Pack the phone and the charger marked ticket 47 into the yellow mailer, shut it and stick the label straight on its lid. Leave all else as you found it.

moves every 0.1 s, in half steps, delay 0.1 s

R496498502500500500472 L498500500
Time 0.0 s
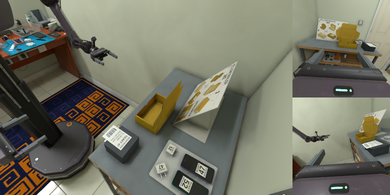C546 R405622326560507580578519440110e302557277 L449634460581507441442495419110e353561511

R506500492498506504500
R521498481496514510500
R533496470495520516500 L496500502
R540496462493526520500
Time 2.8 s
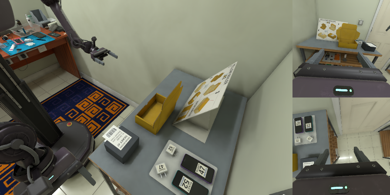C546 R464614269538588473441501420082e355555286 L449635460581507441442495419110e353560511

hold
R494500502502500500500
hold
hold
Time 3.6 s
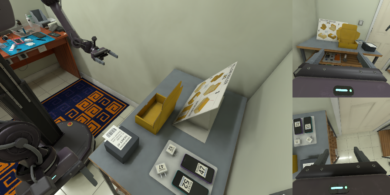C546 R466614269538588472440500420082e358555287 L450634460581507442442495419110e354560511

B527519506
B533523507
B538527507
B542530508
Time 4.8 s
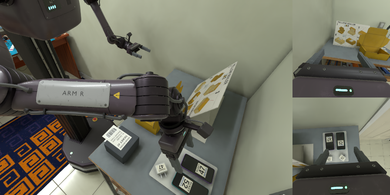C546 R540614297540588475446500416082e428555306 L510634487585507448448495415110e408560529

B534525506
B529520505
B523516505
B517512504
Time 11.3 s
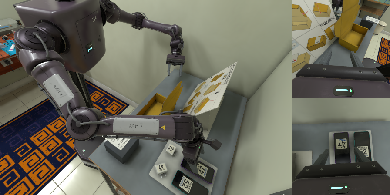C546 R564656308540588475449500414082e458596317 L552638429493556417400500508060e488594525

R508550496
R502544500
R498536502
R494528504
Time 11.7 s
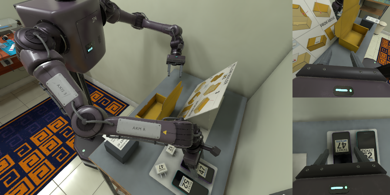C546 R567666306540588476449500414082e460597320 L552638429493556417400500508060e488594525

R494516504
hold
hold
R494498504500502500470
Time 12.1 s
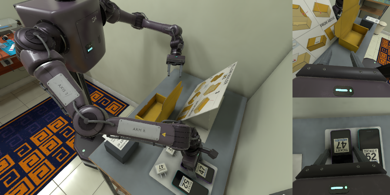C546 R567671306540588476449500414082e460598321 L552638429493556417400500508060e488594525

hold
hold
hold
hold
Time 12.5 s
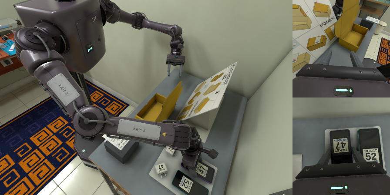C546 R567671306540588475448500415067e460598321 L552638429493556417400500508060e488594525

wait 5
R492498506
hold
hold
hold
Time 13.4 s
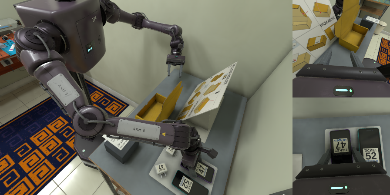C546 R567671306540588475448500415067e460598321 L552638429493556417400500508060e488594525

R494474504
R492448504502498500500
R474438507502494500500
R446444511500490500500
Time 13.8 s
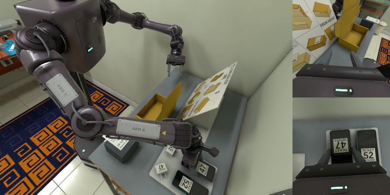C546 R567665306540588476449500414067e459597319 L552638429493556417400500508060e488594525

R422458512500484500500
R407474513500480500500
R399482515500478500500
R397482517502478500500
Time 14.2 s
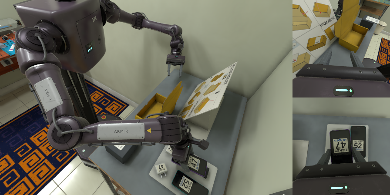C546 R552656308543588480459500409067e445598308 L552638429493556417400500508060e488594526

R397482517502476502500
R399482517500476502500
R399482517500478500500
R399482521500476500500
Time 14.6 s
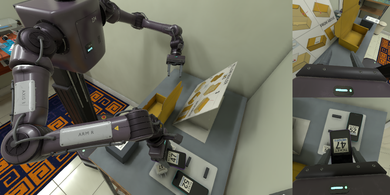C546 R530652311546588488475500403067e425594299 L552638429493556417400500508060e488594525

R401482529500472500500
R404484539500470502500
R414486552500466500500
R425490562500464500500
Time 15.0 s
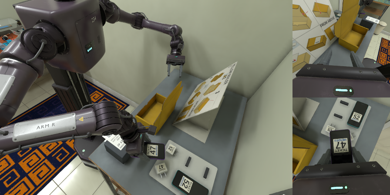C546 R508648317547588497495500400067e405580293 L552638429493556417400500508060e488594525

R435494569500464500500
R448496575502464500500
R462498576502464500500
R476500579500464500500
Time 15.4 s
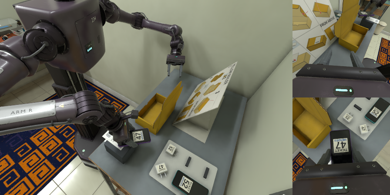C546 R494647331546588510522500402067e396568293 L552638429493556417400500508060e489594525

R496504584500464500500
R514506585500464500500
R534506586500466500500
R550508586500470500500
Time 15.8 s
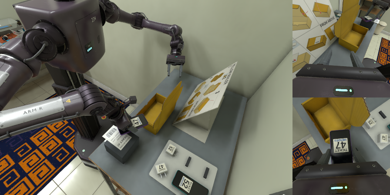C546 R493648349542588523548500412067e402579293 L552638429493556417400500508060e489594525

R562510583500472500500
R568510579500472500500
R568508577500472500500e608534541
R566508577500474500500e604512539
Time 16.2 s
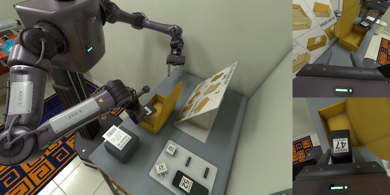C546 R507650366535588532566500425067e424598300 L552638429493556417400500508060e489594525

R564508571500476500500e594496537
R557508563500478498500e580494540
R544504548500484498500
R528502535500490500500
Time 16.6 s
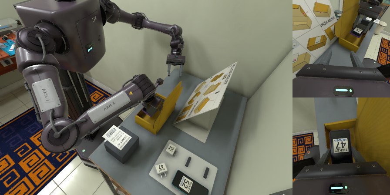C546 R521652381528588538580500439067e445599309 L552638429493556417400500508060e488594525

R511500517500494500500
R500500506
hold
hold
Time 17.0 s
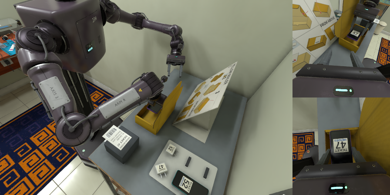C546 R526653385526588539583500444067e451599313 L552638429493556417400500508060e488594525

R500520502
R500540502
R498554502
R498556502500502498500
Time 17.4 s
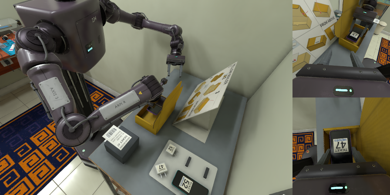C546 R526657385526588539583501444067e450601313 L552638429493556417400500508060e488594525

R496552502
R498544502
R498532502
R496522502498500500510
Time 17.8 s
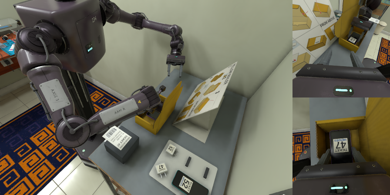C546 R526669385527588539582500443067e447605314 L552638429493556417400500508060e488594525

R498512502
hold
hold
hold
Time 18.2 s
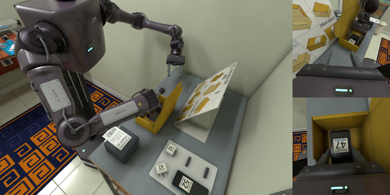C546 R526672385527588538582500443072e447605315 L552638429493556417400500508060e488594525

hold
hold
hold
R496470502
R496438502500500500491
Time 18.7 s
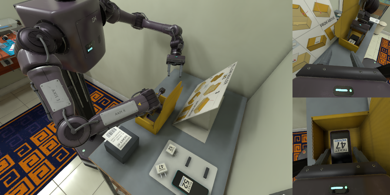C546 R526671385527588538582500443077e447605315 L552638429493556417400500508060e488594525

R494420498500504500500
R488420493500510502500
R475438481500520504500
R464462470500530504500
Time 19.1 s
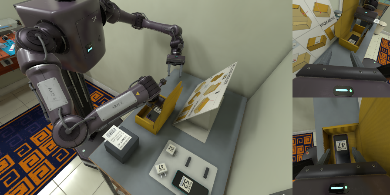C546 R524654383529588537579500438068e448600312 L552638429493556417400500508060e488594525

R458476464500536504500
R458480462500538504500e460480468
R460482462500536504500e462470466
R460482462500536504500e464472470
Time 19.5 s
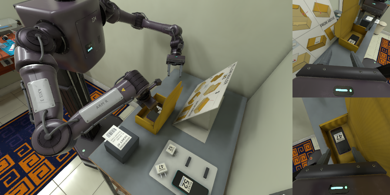C546 R515648375535589529559503419068e440597305 L552638429493556417400500508060e488594525

R462484460500536506500e465474474
R466486458500536506500e467466474
R470488453500538504500e465466476
R472488451500538504500
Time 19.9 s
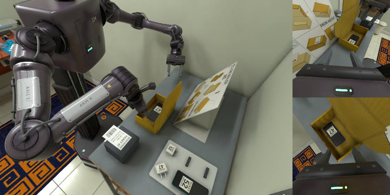C546 R508645365539590519534505406068e433590299 L552638429493556417400500508060e489594525

R475490449500536504500
R479492447500536504500e467466482
R483494443500536504500e469462483
R487496439500536504500e469474489
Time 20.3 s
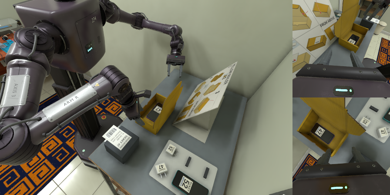C546 R503643352541591508507506400068e426583295 L552638429493556417400500508060e489594525

R491498436500538506500e476488493
R493500434500538506500
R497502438500536504500
R503504440500536504500
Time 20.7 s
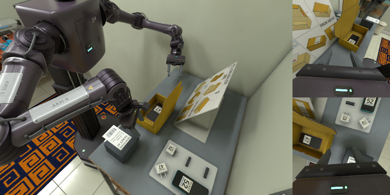C546 R501643337538593498478506403068e420579293 L552638429493556417400500508060e489594525

R507506444500536504500e504494500
R512508449498538504500e516486497
R516510453498538504500e528484501
R522512457500536504500e532488502
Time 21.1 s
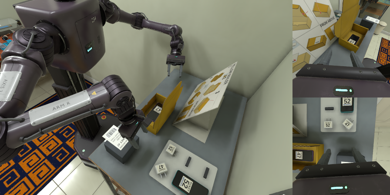C546 R504644324533594488451506413068e420576292 L552638429493556417400500508060e489594525

R524514463500536504500e542486506
R528516467500536504500e551488510
R535518472500536504500e559488513
R537522476500538504500e567486519
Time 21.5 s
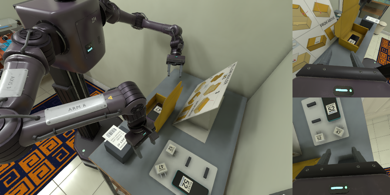C546 R510648315525595480429504430068e428573293 L552638429493556417400500508060e489594525

R539520476498538504500e569488523
R539520478500536504500e567490527
R537520480500534504500e565488529
R535520480500532502500e564492533
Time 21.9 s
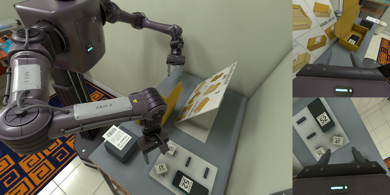C546 R519653309515596475412502453068e441569297 L552638429493556417400500508060e488593525

R527514487500524502500e554494529
R516508493500516502500e539500524
R506502498498508500500e523506515
Re514502509
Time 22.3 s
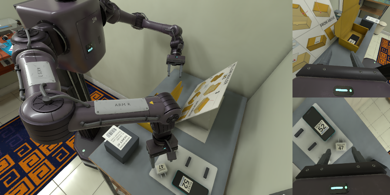C546 R525656306509596473405500468068e451567302 L552638429493556417400500508060e488594525

hold
hold
hold
hold
R500524498
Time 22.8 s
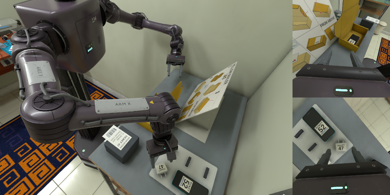C546 R525656306509596472405500468068e451566303 L552638429493556417400500508060e488594525

R502546494
R502552494
R502546498
R498540502
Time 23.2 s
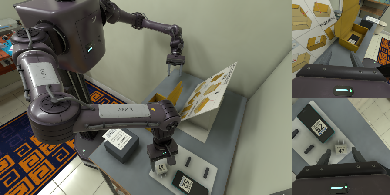C546 R526664304509596472405500468068e452570304 L552638429493556417400500508060e488594525

R496530504
R496516504
hold
hold
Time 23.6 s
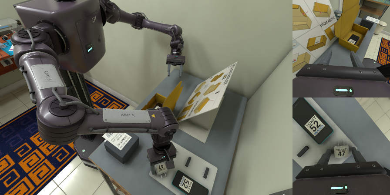C546 R526671304509596472405500468068e453573305 L552638429493556417400500508060e488594525

R496498502500500500462
hold
hold
hold
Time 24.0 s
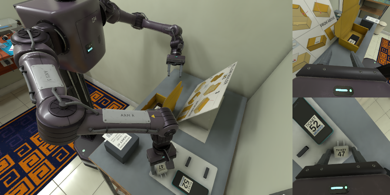C546 R526671304509596472405500468068e453573305 L552638429493556417400500508060e488594525

R496500504
hold
hold
hold
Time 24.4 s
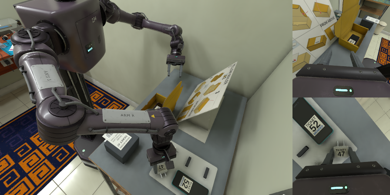C546 R526671304510596472405500468045e453573305 L552638429493556417400500508060e488594525

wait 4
R496500504
hold
hold
R496474504
R494450506500498500500
R487438511500490500500
R477442517500480500500
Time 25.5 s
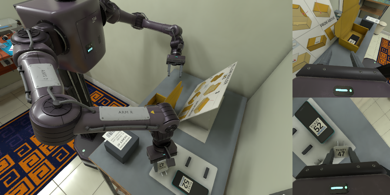C546 R525664305510596473406500466045e452571303 L552638429493556417400500508060e488594525

R469456522500470500500
R463470526500466502500
R463476528500466502500
R463478528500464500500
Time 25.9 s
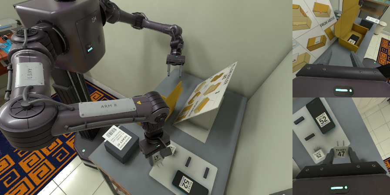C546 R519655309516596475416500446045e444566298 L552638429493556417400500508060e488594525

R465478528500464500500
R465478530500464500500
R466480532500464500500
R470482532500464500500e472494491
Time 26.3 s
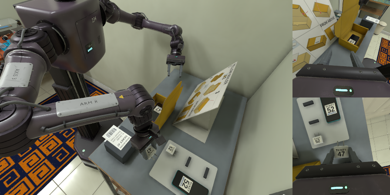C546 R511650315522595481434500425045e434564295 L552638429493556417400500508060e488594525

R472482535500464500500e476492493
R474484537500464502500
R476486537500466502500
R480488541502466500500
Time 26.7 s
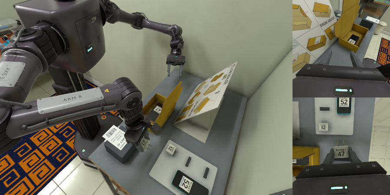C546 R506646322526596487458500409045e427563293 L552638429493556417400500508060e488594525

R482488543500464500500
R484488543500464500500
R486492545500464500500
R490494547500464500500
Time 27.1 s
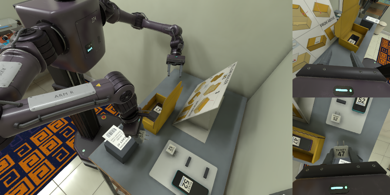C546 R502644330529596495484500401045e424563292 L552638429493556417400500508060e488594525

R492496546500464500500
R494498548500464500500
R498500546500464500500
R500502546500464500500
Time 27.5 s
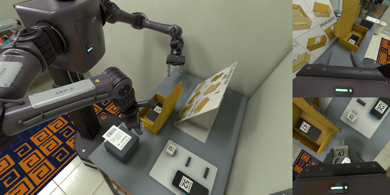C546 R501643340529596503512500401045e425563292 L552638429493556417400500508060e489594525

R502506546502464500500e522500505
R506508546502464500500e526496507
R510508544500464500500
R512510541500466500500
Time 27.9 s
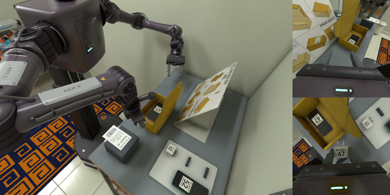C546 R503644349527595512539500408045e429562293 L552638429493556417400500508060e489594525

R514514541500466500500
R516516543500464500500
R516518543500464500500
R516518541500464500500
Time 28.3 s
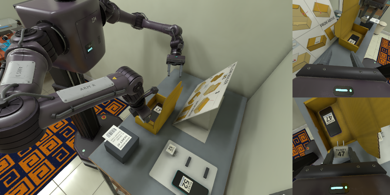C546 R507648358523596519562500422045e438563296 L552638429493556417400500508060e489594525

R518516539500466500500
R516514537500470500500
R511512529500476498500
R505508520500484498500
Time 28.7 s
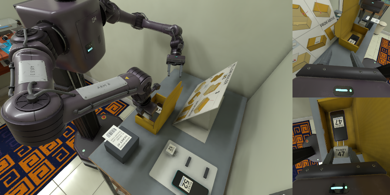C546 R511651365517596524580500439045e446564300 L552638429493556417400500508060e488594525

R500502510500492500500
R498500504
hold
hold
hold
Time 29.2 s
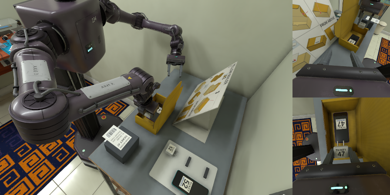C546 R511652367516595525583500444045e449564301 L552638429493556417400500508060e488594525

R498520502
R498542502
R498554504
R498556504
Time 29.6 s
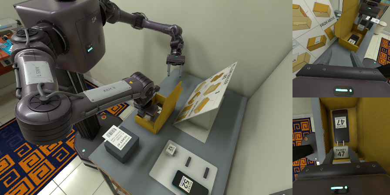C546 R512658367516596525583500444045e449566301 L552638429493556417400500508060e488594525

R498552502
R498546502
R498534502e508514508
R496522504498500500513e510506508
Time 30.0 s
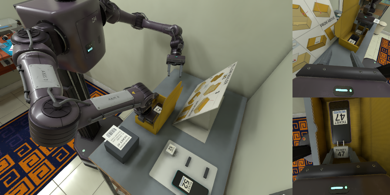C546 R512669367516596525583500444045e451572303 L552638429493556417400500508060e488594525

R496510504
R498504502
hold
hold
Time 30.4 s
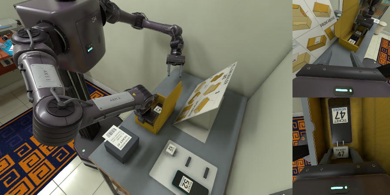C546 R512671367516596524583500444058e452572304 L552638429493556417400500508060e488594525

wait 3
R498496504 L496498504
R498488504e502492502 L496488504e517496479
R498476502e502478502 L496476504e517484479
R498464502e502466502 L498466502e517472479
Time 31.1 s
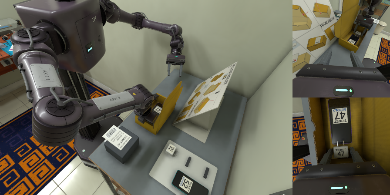C546 R512670367516596524583500444058e452571303 L552637429493556417400500508060e488593525

R496454502e500462500 L496456502e517466481
R498452504e500460500 L498452504e517464481
R498458504e502462502 L498458504e517466479
R498458504e502462502 L498458504e517466479
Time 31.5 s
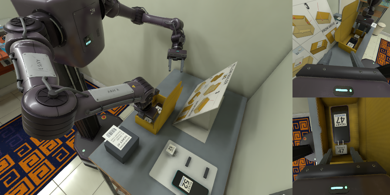C546 R512660367516596524583500444058e451563303 L552627429493556417400500508060e488584526

R498458504e502462502 L496460504e517466479
R498458504e502460502 L496460504e517466479
R498460502e502462502 L496460504e519466479
R498460502e502464502 L496460504e519466479
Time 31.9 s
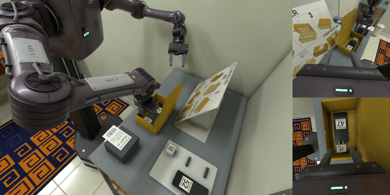C546 R512651367516596524583500444058e451553303 L552618429493556417400500508060e488575526

R498462502e502464502 L498462504e519466479
R498464504e502464502 L498464504e519468479
R498464504e502466502 L496464504e519470477
R496460504e502462502 L496462504e519468477
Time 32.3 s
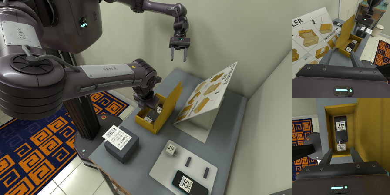C546 R512642367516596524583500444058e451545303 L552609429493556417400500508060e488566526

R496460502e502460502 L496460502e519466477
R498462502e502462502 L496464504e519466477
R498470504e504466504 L496470504e519468477
R498482504e504478504 L496484504e519482477
